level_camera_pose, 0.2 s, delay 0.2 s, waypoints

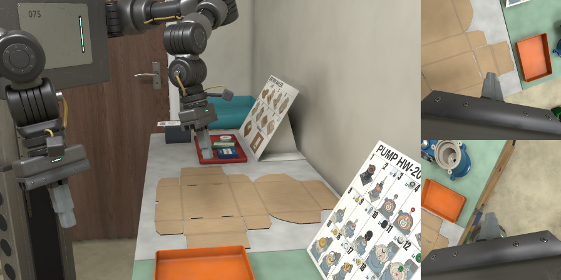R -251 337 665, 21 97 -15, -70 5 -72, 0. L -12 336 1012, 22 97 -15, -43 -4 -90, 0. Base. Camera 536, 0 28 96, 100 2 0
R437584416521597485430505428000 L497584503522597485457496410000 B500500500

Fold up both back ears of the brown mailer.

R437584416522597485430505429000 L497584503521597485458495409000 B500500511
